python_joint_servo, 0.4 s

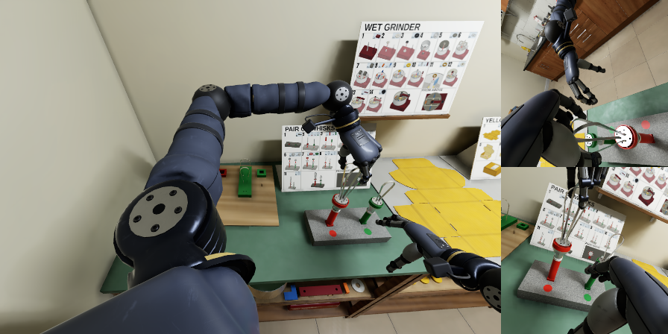R joints 62 21 -74 94 -116 44 -159, 522 110 189, -8 36 -93, 62 75 24, 96, tips 15 -12 123, 21 106 124, 4 106 125, -13 107 122, -28 104 102. L joints 97 66 -94 95 122 -65 -73, 536 277 303, 26 -1 -97, 2 100 0, 35, tips 14 -12 125, 15 -78 125, 6 -45 63, -10 -43 56, -22 -42 51. Torso joints 739. Base. Head 61 42. Camera 90 73 678, 36 65 -67, 88 -48 0
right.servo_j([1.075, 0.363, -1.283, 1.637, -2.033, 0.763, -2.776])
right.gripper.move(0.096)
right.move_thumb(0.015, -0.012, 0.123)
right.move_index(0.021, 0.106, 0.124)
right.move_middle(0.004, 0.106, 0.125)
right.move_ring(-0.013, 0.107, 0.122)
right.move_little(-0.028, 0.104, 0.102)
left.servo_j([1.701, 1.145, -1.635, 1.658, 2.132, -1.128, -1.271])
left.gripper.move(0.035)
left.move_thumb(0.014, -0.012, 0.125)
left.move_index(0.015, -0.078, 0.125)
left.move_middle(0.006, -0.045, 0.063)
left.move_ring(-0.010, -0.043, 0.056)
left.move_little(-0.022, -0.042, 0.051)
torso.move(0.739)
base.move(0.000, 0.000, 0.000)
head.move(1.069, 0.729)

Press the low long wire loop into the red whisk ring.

right.servo_j([1.077, 0.357, -1.284, 1.625, -2.027, 0.763, -2.781])
left.servo_j([1.670, 1.143, -1.639, 1.650, 2.127, -1.109, -1.292])
left.gripper.move(0.021)
left.move_thumb(0.016, -0.023, 0.124)
left.move_index(0.016, -0.067, 0.124)
left.move_little(-0.021, -0.042, 0.051)
